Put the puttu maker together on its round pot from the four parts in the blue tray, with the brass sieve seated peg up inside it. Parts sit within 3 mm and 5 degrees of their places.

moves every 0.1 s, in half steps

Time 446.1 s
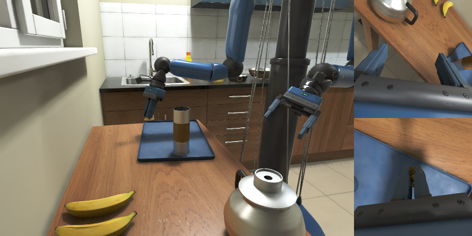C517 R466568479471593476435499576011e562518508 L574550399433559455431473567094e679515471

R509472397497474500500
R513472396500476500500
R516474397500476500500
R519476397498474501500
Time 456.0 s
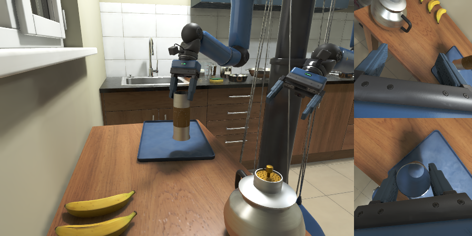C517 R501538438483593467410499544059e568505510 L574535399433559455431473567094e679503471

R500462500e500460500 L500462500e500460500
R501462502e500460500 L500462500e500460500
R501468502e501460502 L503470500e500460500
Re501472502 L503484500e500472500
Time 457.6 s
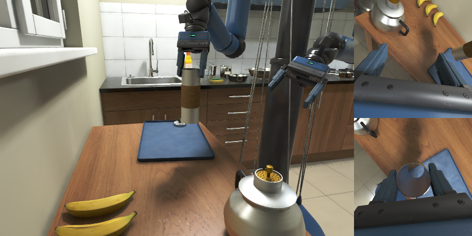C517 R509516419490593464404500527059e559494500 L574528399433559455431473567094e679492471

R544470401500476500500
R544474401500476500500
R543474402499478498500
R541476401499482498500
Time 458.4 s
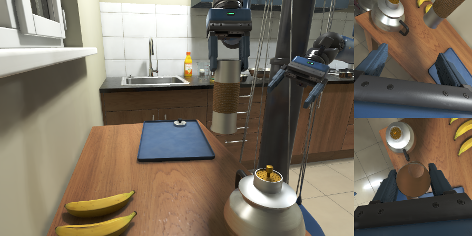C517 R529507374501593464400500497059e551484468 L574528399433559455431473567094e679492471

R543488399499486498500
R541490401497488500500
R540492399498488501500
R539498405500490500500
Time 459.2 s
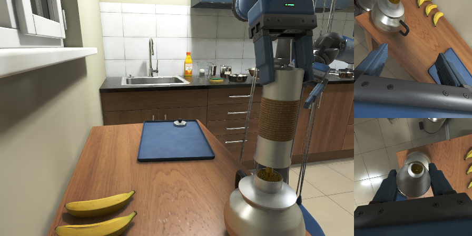C517 R543510340506593463401500484059e553463440 L574528398433559455431473567094e679492471

R497504500500500500500
R497498502
hold
hold
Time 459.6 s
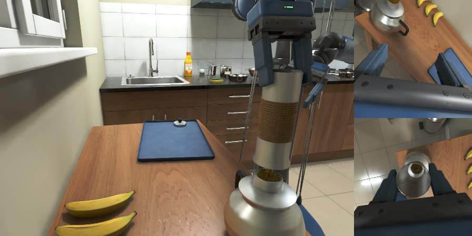C517 R543510340506593463401500484059e553463440 L574528399433559455431473567094e679492471

R500510500
R499524498
R497528500
R498524501
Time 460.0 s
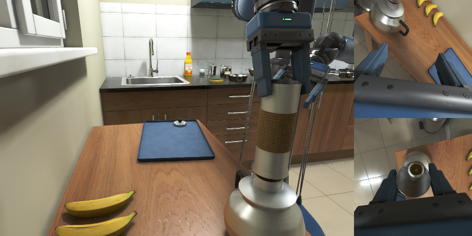C517 R543515340506593463401500484059e553463440 L574528399433559455431473567094e679492471

R500522503
R501520502
R501520502
R501520502
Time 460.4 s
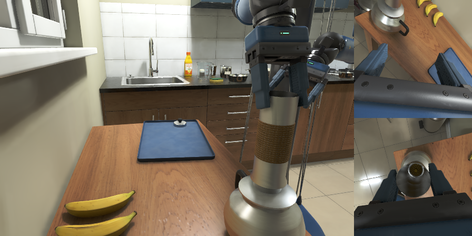C517 R543520340506593463401500484059e553463440 L574528399433559455431473567094e679492471

R500518500
R500518500
R498510501
hold
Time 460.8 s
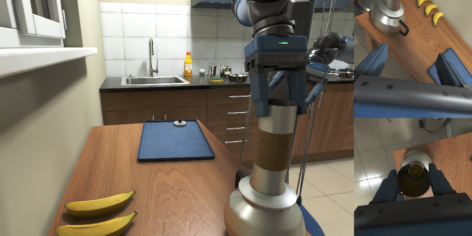C517 R543523340507593463401500484059e553463440 L574528399433559455431473567094e679492471

hold
R500500500
hold
R500502500500500500515
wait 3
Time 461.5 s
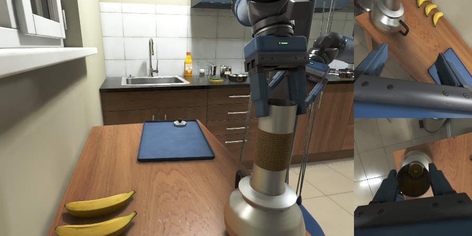C517 R543523340506593463401500484065e553463440 L574528399433559455431473567094e679492471

hold
hold
R501496502
R501482502
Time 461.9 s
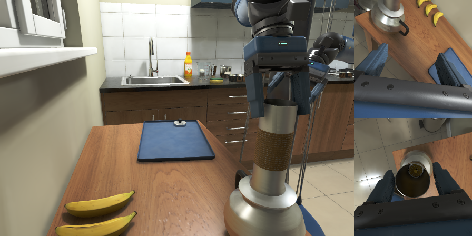C517 R543523340507593463401500484074e553463440 L574528399433559455431473567094e679492471

R500464500
R500450500
R498444504500500500486
R483460517497500500500
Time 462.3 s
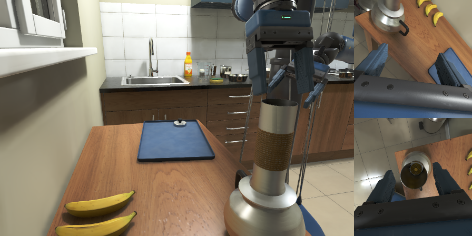C517 R542512341506593463401500484074e553463441 L574528399433559455431473567094e679492471

R464482536494502499500
R445498557494502499500
R435504574494502499500
R434510583492502499500
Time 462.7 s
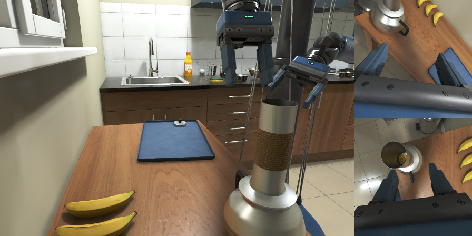C517 R530512354506590458401500485060e549473452 L574528399433559455431473567094e679492471

R437514583492500499500
R444518586492500499500
R446518586492498499500
R449520589494498499500
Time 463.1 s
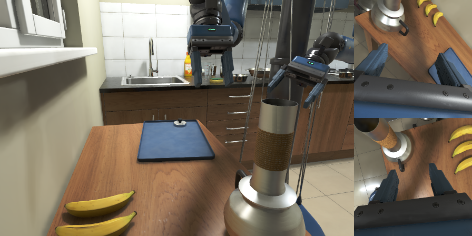C517 R517515373508587452401500484060e547484469 L574528399433559455431473567094e679492471

R452520590494498499500
R456522592492498499500
R458522592492496499500
R461524595494496499500
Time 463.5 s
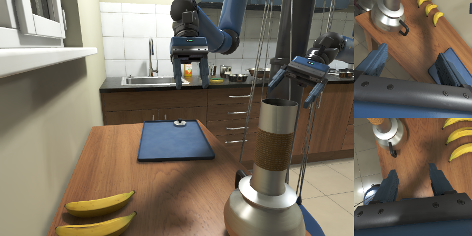C517 R507520394510584447402500482060e548490485 L574528399433559455431473567094e679492471

R466524596494496499500
R469526597494496499500
R472526597494498499500
R475528598494498499500
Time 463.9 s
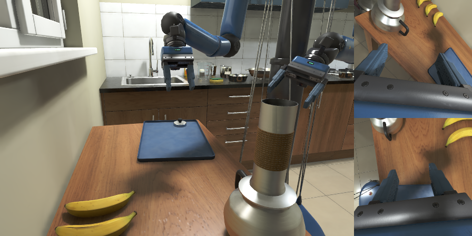C517 R500526416512581443402500480060e553493497 L574528399433559455431473567094e679492471

R476528599
R480528599497500500500
R484530601
R487532601
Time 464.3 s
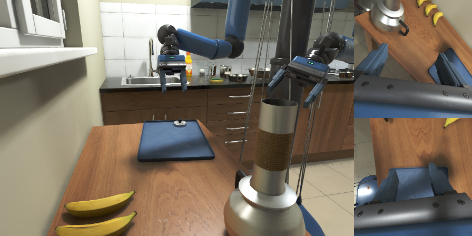C517 R496532438512580441402500480060e560495506 L574528399433559455431473567094e679492471

R490532601500502500500
R494534601500504500500
R497536601500506500500
R499536600500508500500
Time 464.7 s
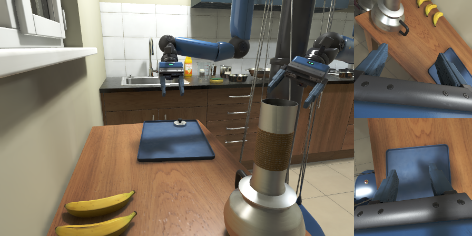C517 R495540461510579440401500483060e567495509 L574528399433559455431473567094e679492471

R500536599503510500500
R504540601504512499500
R506542600503514500500
R510544599504516499500
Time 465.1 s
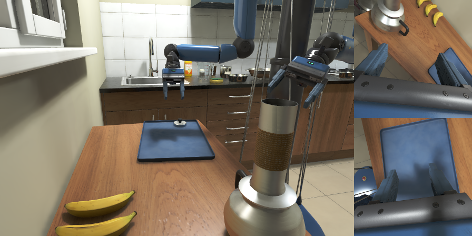C517 R496548483504580439400499493060e572495508 L574528399433559455431473567094e679492471

R512544598504518499500
R515548595504520499500
R518554593504522499500
R520560585506522498500
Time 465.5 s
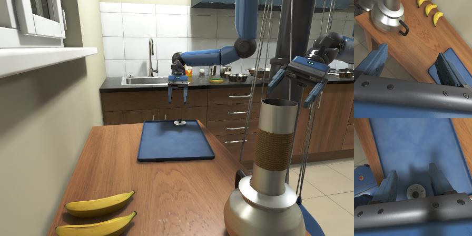C517 R500559503495581441400500508060e573495505 L574528399433559455431473567094e679492471

R520564575507522500500
R513560552507516500500
R507550527506506498500
R503528510
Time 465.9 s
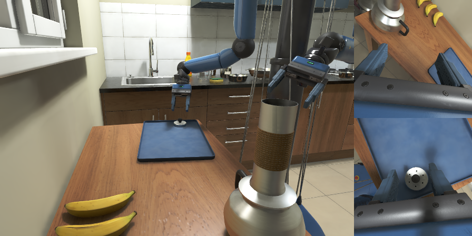C517 R502571512490582444401500517060e571495505 L574528399433559455431473567094e679492471

R501510504
hold
hold
R498514501500500500482
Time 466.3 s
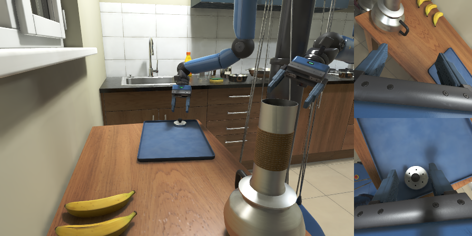C517 R502572513490583445401500517060e571495505 L574528399433559455431473567094e679492471

R498530501
R498540501
R500544500
R500536500
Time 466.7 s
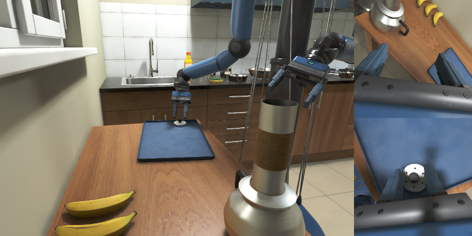C517 R502581513490583444401500517042e568495507 L574528399433559455431473567094e679492471

R500524500
R500512500
R500504500
hold
R500500500502500499468
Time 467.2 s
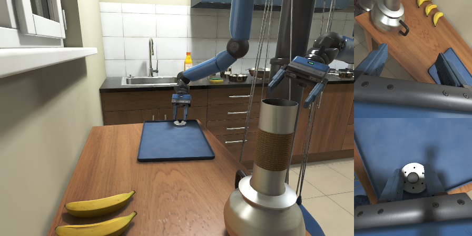C517 R502583513490583445401500517042e566495508 L574528399433559455431473567094e679492471

hold
hold
hold
hold
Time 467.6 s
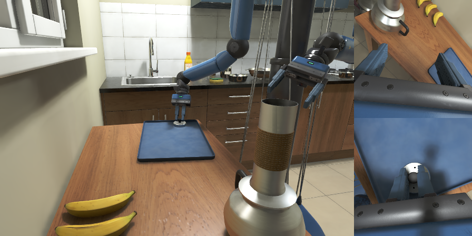C517 R502583513491583445401500517020e566495508 L574528399433559455431473567094e679492471

hold
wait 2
R500480500
R498458497
R490436483498498501500
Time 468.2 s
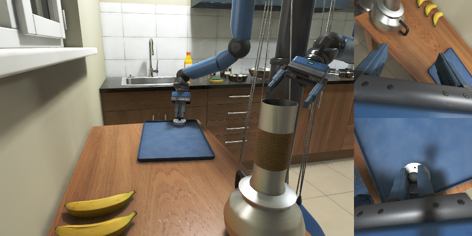C517 R502579513491583445401500517020e568495507 L574528399433559455431473567094e679492471

R482422466498494501500
R475420449500490500500
R470424435500488500500
R469430426497486500500
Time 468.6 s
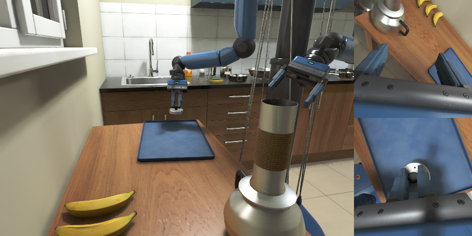C517 R497562502494584446401500511020e572495506 L574528399433559455431473567094e679492471

R472436421497486500500
R476438416498488501500
R481440413498490501500
R485444412497490500500
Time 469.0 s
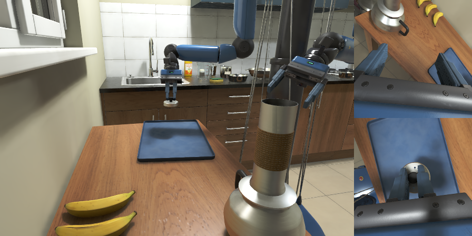C517 R491548484499583445400500502020e571495508 L574528399433559455431473567094e679492471

R490446408497490500500
R496450406498492501500
R500450406498494501500
R505452405499496498500
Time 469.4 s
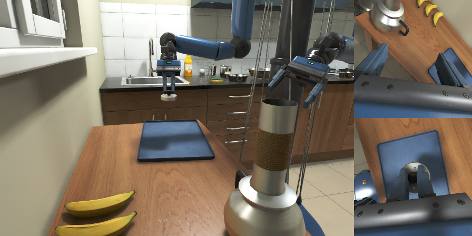C517 R490537464502583445400499495020e568495509 L574528399433559455431473567094e679492471

R509454404499496498500
R515456405498496501500
R520458406498496501500
R526458404
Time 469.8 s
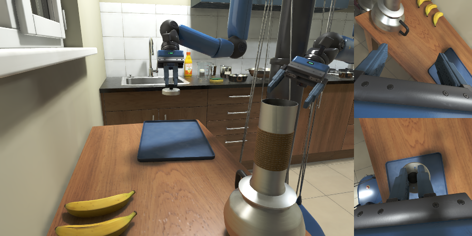C517 R494528443504583445400499492020e563495507 L574528399433559455431473567094e679492471

R530460406
R536464407497498500500
R539464407
R543466409499498498500
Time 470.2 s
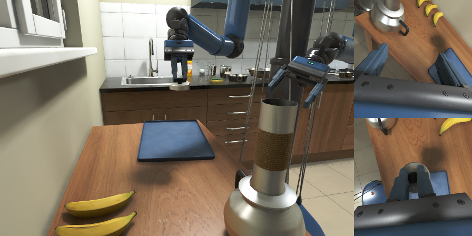C517 R502519422504583444400499491020e558495503 L574528399433559455431473567094e679492471

R546468410500498500500
R550470412
R552472412
R555474413
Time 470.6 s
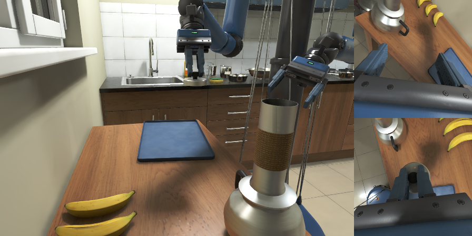C517 R513513402505583445400499491020e555493494 L574528399433559455431473567094e679492471

R556476414499498498500
R558476416
R558478416
R556480414500498500500
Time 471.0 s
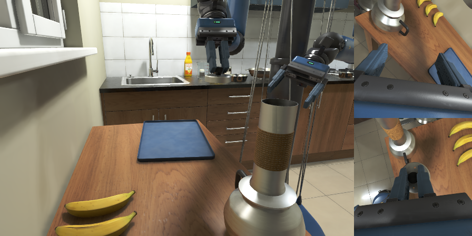C517 R525508383506583445401500490020e553490482 L574528399433559455431473567094e679492471

R555484413
R549486415498498501500
R543488419
R530494436
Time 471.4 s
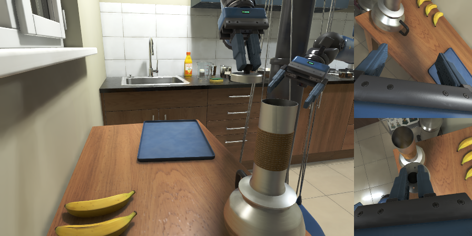C517 R537505364506583445401499488020e554485468 L574528399433559455431473567094e679492471

R517496455
R506498478
hold
hold
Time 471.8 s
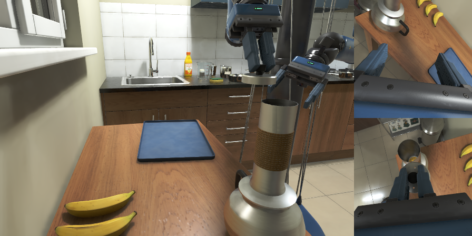C517 R539505358506583444401499488020e554483464 L574528399433559455431473567094e679492471

hold
hold
R503500480500498500500
R506500461
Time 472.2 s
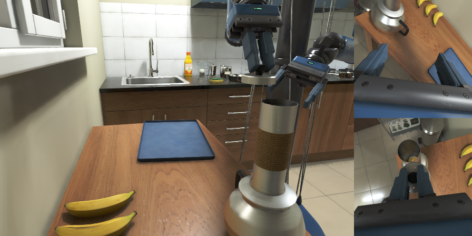C517 R539505357506583444401499488020e554482463 L574528399433559455431473567094e679492471

R511500447502496499500
R514502441
R513508443500496500500
R512514452500496500500
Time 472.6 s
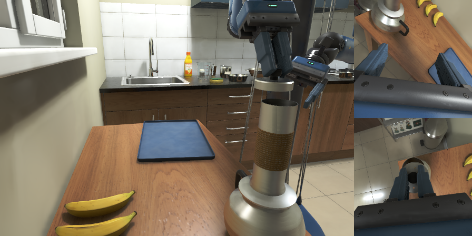C517 R542506344508583446401500485020e553475452 L574528398433559455431473567094e679492471

R507518472
R501520492
R500520500
R500518503
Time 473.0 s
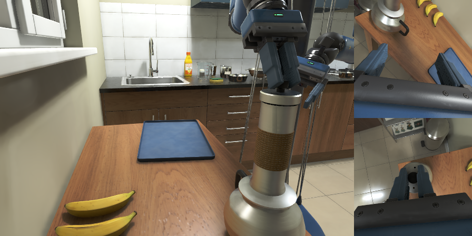C517 R543511340509583445401500484020e553473450 L574528399433559455431473567094e679492471

R500518503
R500516500
R500510500
hold
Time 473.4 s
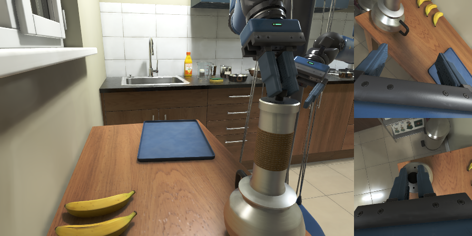C517 R543514340509583445401500484020e554473450 L574528399433559455431473567094e679492471

hold
R500500500500500500520
hold
hold
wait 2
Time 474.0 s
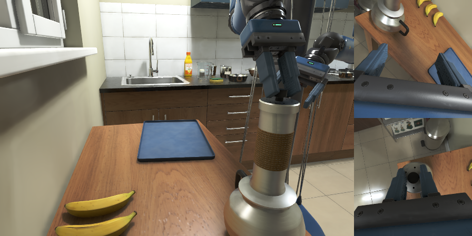C517 R543514340509583446401500484036e554473450 L574528399433559455431473567094e679492471

hold
R501496502
R501482502
R498468504
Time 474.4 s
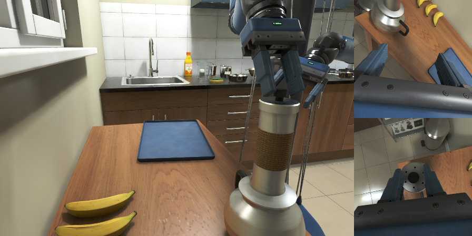C517 R543513341509583446401500484040e554473450 L574528399433559455431473567094e679492471

R485462516500502500500
R468466534500506500540
R450476554500510500540
R436486569500514500540
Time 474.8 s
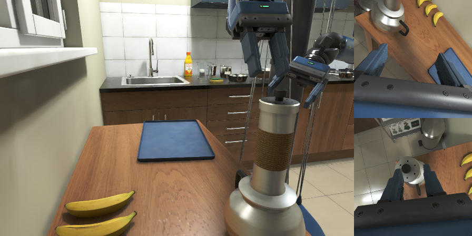C517 R536506347506583445401500489040e552476455 L574528398433559455431473567094e679492471

R431494575500514500540
R431498575500516500540
R434502573500516500540
R440504566500514500527
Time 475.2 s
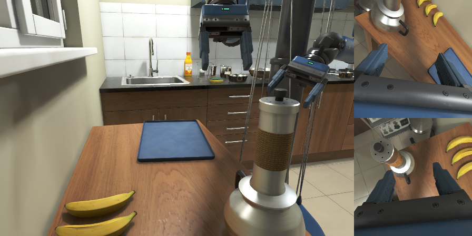C517 R521505364500583444400500500082e549483467 L574528399433559455431473567094e679492471

R452504550500512500500
R468502534500508500500
R485502516
R496500505
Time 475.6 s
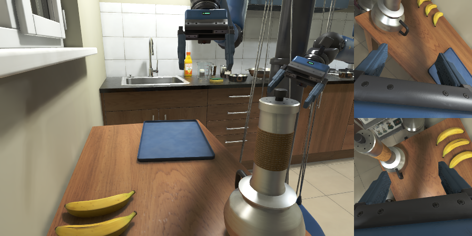C517 R513505372497583444400500507094e548485472 L574528399433559455431473567094e679492471

hold
hold
R500500500500502500500
R500500500
